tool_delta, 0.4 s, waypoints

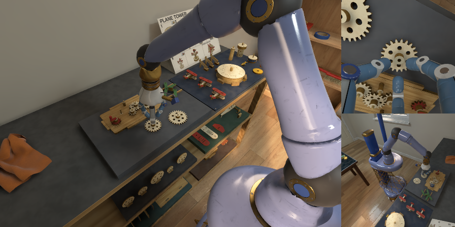R -67 523 508, -2 100 1, -82 -1 -57, 26, tips 0 -21 146, 18 11 146, -18 10 147. Base. Camera 606, 0 71 71, 100 0 0

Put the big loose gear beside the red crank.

R500500528500501500501t500501500i499499500m501500500 B500500500
